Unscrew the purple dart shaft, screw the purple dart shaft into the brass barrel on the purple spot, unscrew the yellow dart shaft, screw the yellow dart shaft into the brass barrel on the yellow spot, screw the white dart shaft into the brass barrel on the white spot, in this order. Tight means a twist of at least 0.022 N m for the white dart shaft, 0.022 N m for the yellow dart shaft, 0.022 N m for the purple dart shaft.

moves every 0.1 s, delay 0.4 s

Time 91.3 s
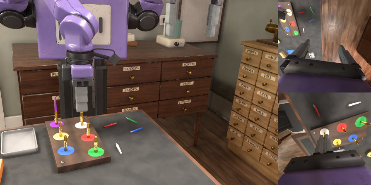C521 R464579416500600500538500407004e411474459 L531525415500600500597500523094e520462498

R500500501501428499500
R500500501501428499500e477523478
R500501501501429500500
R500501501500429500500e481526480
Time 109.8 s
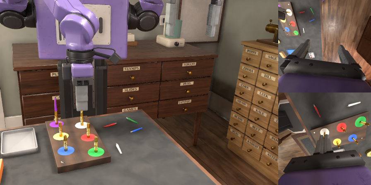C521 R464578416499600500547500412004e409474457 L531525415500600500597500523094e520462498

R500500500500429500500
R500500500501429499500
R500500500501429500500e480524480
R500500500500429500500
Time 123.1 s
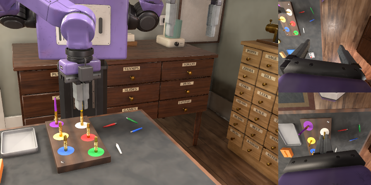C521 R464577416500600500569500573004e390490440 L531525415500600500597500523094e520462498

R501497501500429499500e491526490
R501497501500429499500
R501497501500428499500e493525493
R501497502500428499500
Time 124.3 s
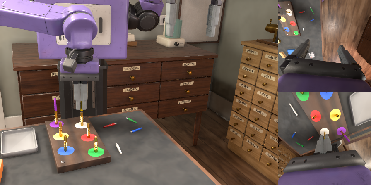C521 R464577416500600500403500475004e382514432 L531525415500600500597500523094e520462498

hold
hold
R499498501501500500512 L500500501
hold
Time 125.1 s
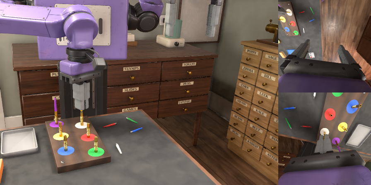C521 R464577416500600500437500422004e381520431 L531525415500600500597500523094e520463498

R500502501500549500500
R500502501500565500500e501480502
R500501500500570500500e502477503
R500499500500571500500e504479503
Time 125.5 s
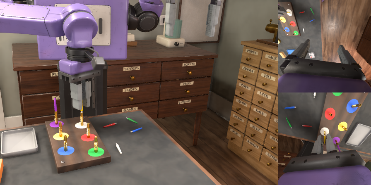C521 R464576416500600500434500425016e381519432 L531525415500600500597500523094e520463498

R500499500500572500500
R500500500500572500500e505477505
R500500500500571500500
R500499500501571500500e507477507
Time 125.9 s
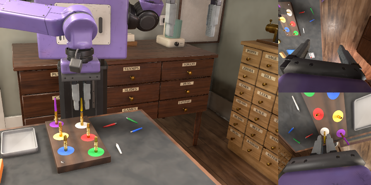C521 R464577417500600500400500493016e382512432 L531525415500600500597500523094e520462498

R500499500501571500500
R500499500501571500500e509477508
R500499500500571501500
R500500500500571500500e511477510
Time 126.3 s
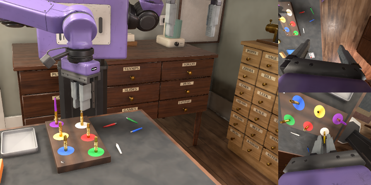C521 R464577416500600500433501574016e384503434 L531525415500600500597500523094e520462498

R500500500500571500500
R500500501500571500500e512478513
R500499500500571500500
R500499500500572500500
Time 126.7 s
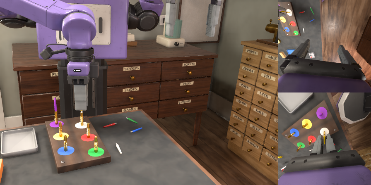C521 R464577416500600500504500600016e387496437 L531525415500600500597500523094e520462498

R500499500500572500500e517477518
R500499500500571500500
R500500500501571500500
R499500500500571500500e521482521
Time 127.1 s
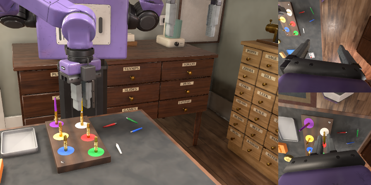C521 R464577417500600500581500559016e392488442 L531525415500600500597500523094e520462498

R499500500500571500500
R500499501500571500500
R500499500500567500484e522488522
R500499500500546500500
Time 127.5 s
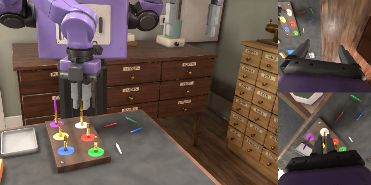C521 R464577416500600500593500463016e401478450 L531525415500600500597500523094e520462498

R500500500500522500500
hold
R499500500500496500500
R499499501500475500500
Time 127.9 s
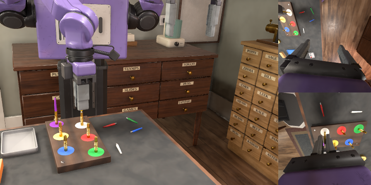C521 R464577416500600500532500405004e409474457 L531525415500600500597500523094e520462498

R499499501500451500500
R499498501500434500500e476512478
R500497500500429500500
R500497500500429500500e474518475
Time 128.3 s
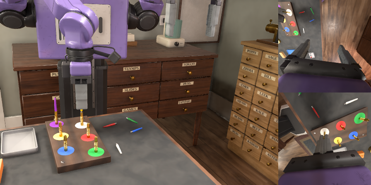C521 R464577416500600500525500403004e409474457 L531525415500600500597500523094e520462498

R500497500501429500500
R500497500500429500500
R500497500500429499500e478522480
R500497500500429499500
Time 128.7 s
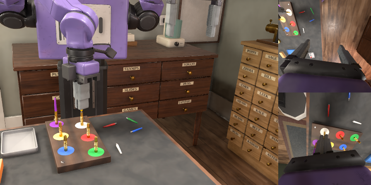C521 R464577417500600500586500450004e400478450 L531525415500600500597500523094e520462498

R500497500500429500500e481526482
R501497500500429500500
R501497500500429500500
R501497501500429499500e487525487
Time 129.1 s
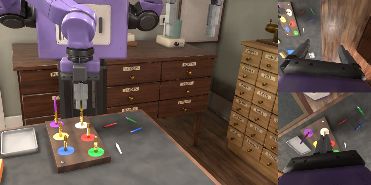C521 R464577417500600500593500536004e392486443 L531525415500600500597500523094e520462498

R501497501500429499500
R501497501500429499500e489526489
R501497501500429500500
R501497501500429500500e492525492
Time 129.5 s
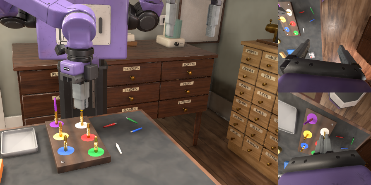C521 R464577416499600500541500591004e388493439 L531525415500600500597500523094e520462498

R501498501500429499500
R500501501500429500500e494526494
R500502501500429500500
R500501501500429500500e495524496
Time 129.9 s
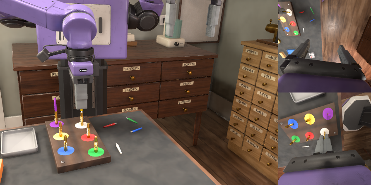C521 R464576416500600500444500583004e384504434 L531525415500600500597500523094e520462498

R500500501500428500500
R500500501500428500500e497524497
R500500500500433500500
R500501500500454500500
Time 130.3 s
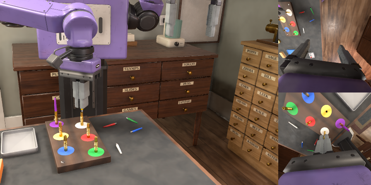C521 R464576416500600500400500509004e382513432 L531525415500600500597500523094e520462498

hold
R500500500500494500500
hold
hold
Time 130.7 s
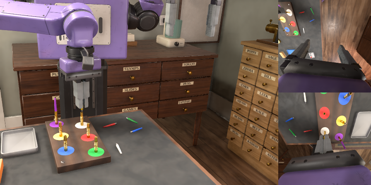C521 R464576417500600500423500436004e381519432 L531525415500600500597500523094e520462498

R500497500
R499495500e499501500
R498491498500501500500
R496489494500504500500
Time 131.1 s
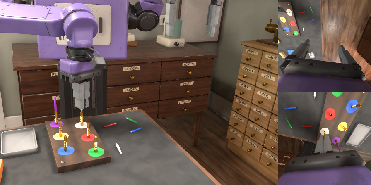C521 R464576416500600500437500422004e381520431 L531525415500600500597500523094e520462498

R491489484500509500500
R486492475500515500500
R481497467500518500500
R479501466500520500500
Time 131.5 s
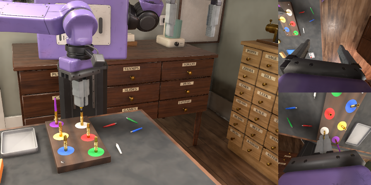C521 R464574416500600500436500423004e381520431 L531525415500600500597500523094e520463498

R482505471499517500500
R488507479499512500500e494506500
R494508489
R498507496500502500500
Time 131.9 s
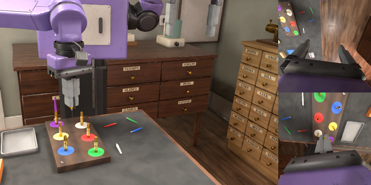C521 R457572406500600501421501438004e377518432 L531525415500600500597500523094e520463498

hold
R500502500
hold
hold
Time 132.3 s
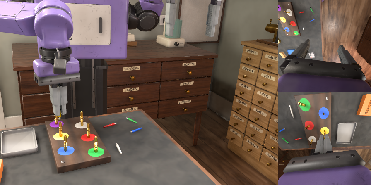C521 R454575400500600500415500447004e376519432 L531525415500600500597500523094e520462498

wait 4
R500501500500481500500
R500502501500462500500
R500503501500448500500e500517499
R500504500500448500500
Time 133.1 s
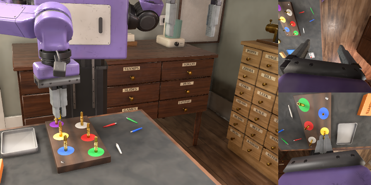C521 R454575400500600500415500447004e376520432 L531525415500600500597500523094e520462498

R500504500500464500500
R500504500
hold
R500502500
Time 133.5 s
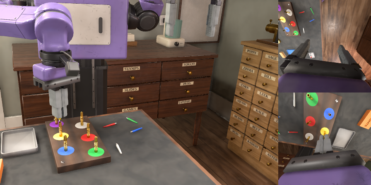C521 R454576400500600500448500415004e376524432 L531525415500600500597500523094e520462498

R500502500500500500500
hold
hold
R500502500500525500500e500497499
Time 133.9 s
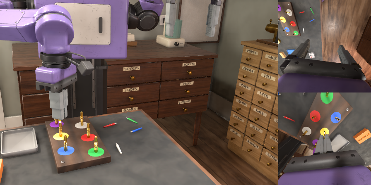C521 R454577400500600500469500405004e376525432 L531525415500600500597500523094e520462498

R500502500500550500500
R500502500500568500500
R499502500500572500500e499481501
R499502500500572500500
R499502500500572500500e502484501
R499502501501572500500
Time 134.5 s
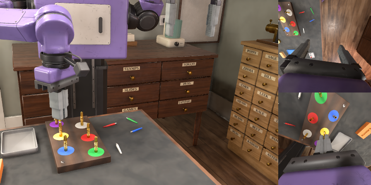C521 R454577400500600500437500423004e376522432 L531525415500600500597500523094e520462498

R499502501501572500500e503482502
R499502501501572500500
R499502501500572501500e505481503
R500502502500572501500
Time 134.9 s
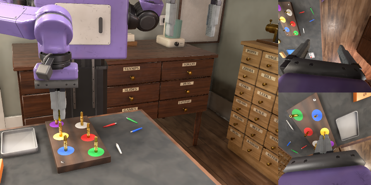C521 R454577400500600500400500501004e376515432 L531525415500600500597500523094e520462498

R500502502501571501500e507482504
R500502502501571500500
R500502502501572500500e508480506
R500502502501572500500
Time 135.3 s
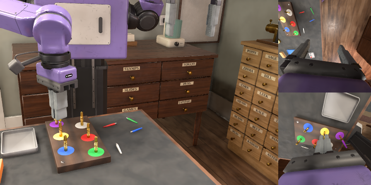C521 R454577400500600499439501579004e378508434 L531525415500600500597500523094e520462498

R501502502501572500500e511480507
R501502501501571500500
R501502501501572500500e514480509
R501502501501572500500
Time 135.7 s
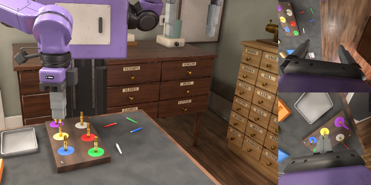C521 R454577400500600499513501599004e379502435 L531525415500600500597500523094e520462498

R501502501500572500500e516480511
R501502501500571500500
R501501501500571500500e518481512
R501501500501572500500
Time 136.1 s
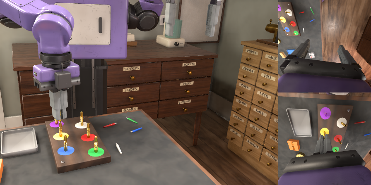C521 R454577400500600500591500542004e385492439 L531525415500600500597500523094e520462498

R501501500501568500500
R501499500500547500500e514489511
R501498500499523500500
R501497500
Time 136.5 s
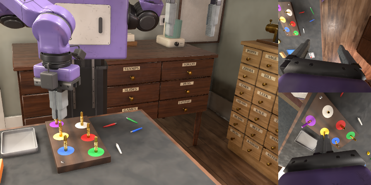C521 R454577400500600500590500456004e392485443 L531525415500600500597500523094e520462498

hold
hold
hold
R501497500500500500512
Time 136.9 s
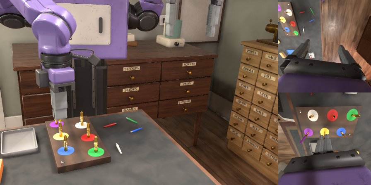C521 R454577400500600500555500416004e396482446 L531525415500600500597500523094e520463498

hold
hold
hold
R499501500500495500500
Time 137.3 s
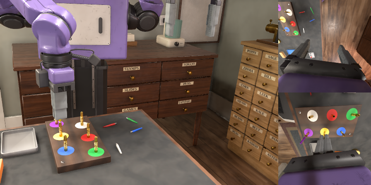C521 R454577400500600500555500416007e396482446 L531525415500600500597500523094e520462498

R499502501500475500500
R499502501500451500500e484512488
R499503501500435500500
R499503500500430500500e479521484
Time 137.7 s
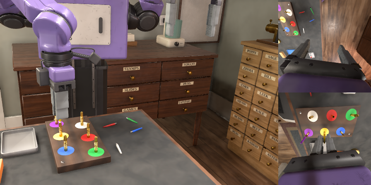C521 R454576400500600500555500416016e396482446 L531525415500600500597500523094e520462498

R499504500500429500500
R500503500500429500500e482524486
R500502500500429500500
R500501500500429500500
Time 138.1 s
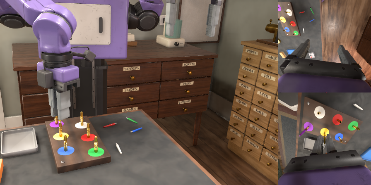C521 R454576401500600500588500452016e391485443 L531525415500600500597500523094e520462498

R499501500500429500500e488522491
R500500500500429500500
R500500500500429500500e489524492
R500500500500429500500
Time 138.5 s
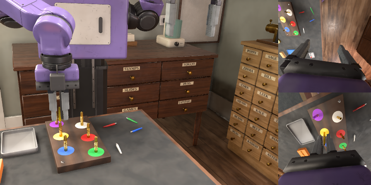C521 R454578401500600500588500548016e384495437 L531525415500600500597500523094e520462498

R500501500500428500500e492524493
R500500500500429500500
R500500500500429500500e494523495
R500500500499429500500
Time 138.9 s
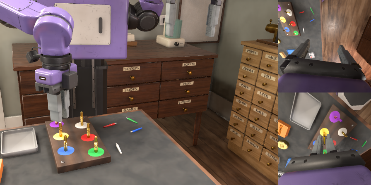C521 R454578400500600500517500599016e380503435 L531525415500600500597500523094e520462498

R500500500499429500500e494521497
R500500500500428500500
R500500500500429500500e496520498
R500500500500429500500
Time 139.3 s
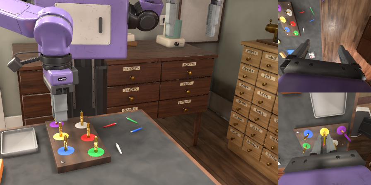C521 R454578400500600500442500582016e378509433 L531525415500600500597500523094e520462498

R500501500500429500500e497521499
R500501500500428500500
R500501500500429500500e499521499
R500499500500433500484
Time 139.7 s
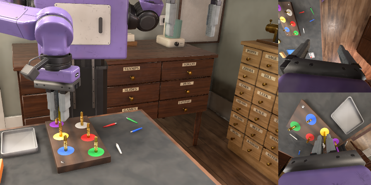C521 R454578400500600500400500495016e376518432 L531525415500600500597500523094e520462498

R500500501500454500500
R500500501500477500500
hold
R500500501500503500500
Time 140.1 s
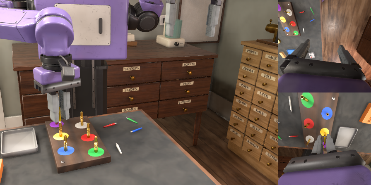C521 R454578400500600500442500419016e376525432 L531525415500600500597500523094e520462498

R500500501500525500500e499497500
R500500501500549500500
R500501501500566500500e498485501
R500501501500571500500
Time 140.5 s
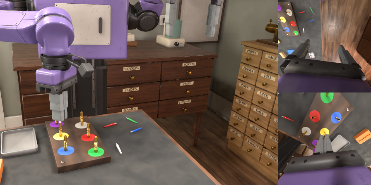C521 R454578400500600500469500405004e376526432 L531525415500600500597500523094e520462498

R500501501500571500500e501482501
R500501501501571500500
R500501501501571500500e502481502
R500501501501571500500e503482502
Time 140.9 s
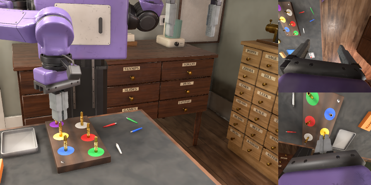C521 R454578400500600500428500431004e376523432 L531525415500600500597500523094e520462498

R500501501500571500500
R500500501500572500500e505481503
R500500501500572500500
R500500501501571500500e507481504
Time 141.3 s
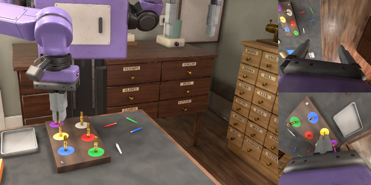C521 R454578400500600500403500524004e377514433 L531525415500600500597500523094e520462498

R500500501501571500500
R500500501501571500500e508481505
R500500501500571500500
R500500501500571500500e510480507
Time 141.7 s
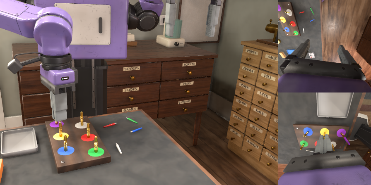C521 R454578400500600499458501591004e378506434 L531525415500600500597500523094e520462498

R500500501501572500500
R500500501501572500500e513480508
R500500501501571500500
R500500501500571500500e515480510
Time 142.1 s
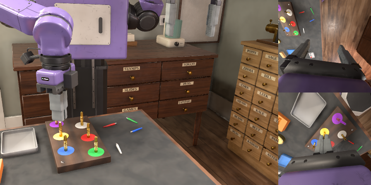C521 R454578400500600499545500590004e381499436 L531525415500600500597500523094e520462498

R500500501500571500500
R500500501500571500500e518480513
R500500501501571500500
R500500500501567500500e520484513
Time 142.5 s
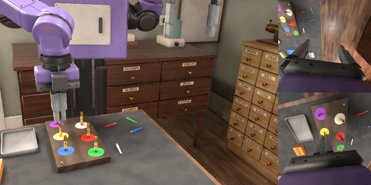C521 R454578400500600500598500521004e386491439 L531525415500600500597500523094e520462498

R500500500500546501500
R500500500500523501500
hold
hold
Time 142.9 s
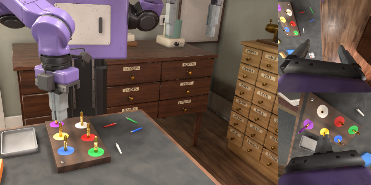C521 R454578400501600500584499446004e391485443 L531525415500600500597500523094e520462498

hold
R500500501500499500512
hold
hold
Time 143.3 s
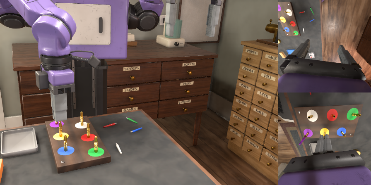C521 R454578400500600500555500416004e396483445 L531525415500600500597500523094e520462498

hold
R500500500500487500500
R500500500500463500500e487510491
R500500500500442500500
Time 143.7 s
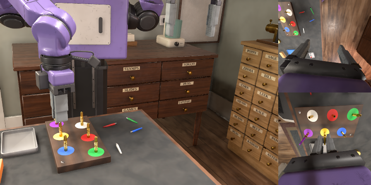C521 R454578401500600500555500417016e396483445 L531525415500600500597500523094e520462498

R500500500500431500500e479520485
R499500499500429500500
R500500500500429500500
R500500500500429500500e483522488
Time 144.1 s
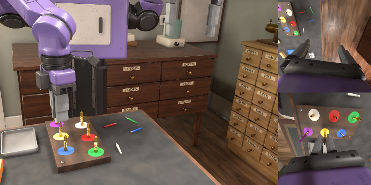C521 R454578401500600500568500427016e394484444 L531525415500600500597500523094e520462498

R500500501500429500500
R500500500500429500500
R500501500500429500500e489523491
R500500500500429500500
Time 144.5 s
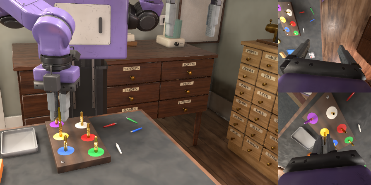C521 R454578400500600500599500517016e386492439 L531525415500600500597500523094e520462498

R500500500500429500500e489525492
R500500500500429500500
R500501500500429500500
R500500500500429500500e495521495
